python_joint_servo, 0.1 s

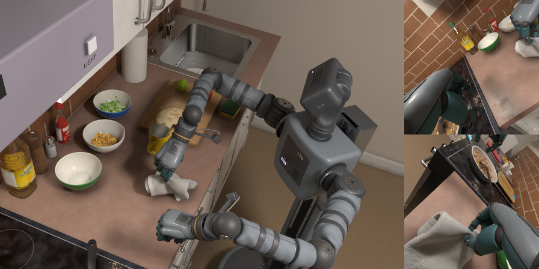R joints 103 53 -92 107 83 -60 10, 493 -134 106, 14 -12 -98, 71 70 2, 0, tips 15 38 123, 17 57 125, 7 45 63, -10 43 56, -22 42 51. L joints 94 38 -72 69 102 -64 -20, 584 112 173, 13 -16 -98, -63 75 -21, 17, tips 15 -24 124, 15 -70 125, 6 -43 74, -10 -40 66, -21 -39 60. Torso joints 701. Camera 868 664 1116, -38 -63 -68, -90 41 12
right.servo_j([1.804, 0.925, -1.608, 1.874, 1.446, -1.047, 0.179])
right.gripper.move(0.000)
right.move_thumb(0.015, 0.038, 0.123)
right.move_index(0.017, 0.057, 0.125)
right.move_middle(0.007, 0.045, 0.063)
right.move_ring(-0.010, 0.043, 0.056)
right.move_little(-0.022, 0.042, 0.051)
left.servo_j([1.649, 0.669, -1.255, 1.208, 1.781, -1.116, -0.352])
left.gripper.move(0.017)
left.move_thumb(0.015, -0.024, 0.124)
left.move_index(0.015, -0.070, 0.125)
left.move_middle(0.006, -0.043, 0.074)
left.move_ring(-0.010, -0.040, 0.066)
left.move_little(-0.021, -0.039, 0.060)
torso.move(0.701)

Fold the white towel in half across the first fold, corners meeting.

right.servo_j([1.773, 0.822, -1.606, 1.771, 1.423, -1.014, 0.188])
right.move_thumb(0.017, 0.051, 0.118)
right.move_index(0.019, 0.042, 0.119)
right.move_middle(0.007, 0.044, 0.064)
right.move_ring(-0.010, 0.042, 0.056)
left.move_index(0.014, -0.070, 0.125)
left.move_ring(-0.010, -0.041, 0.066)
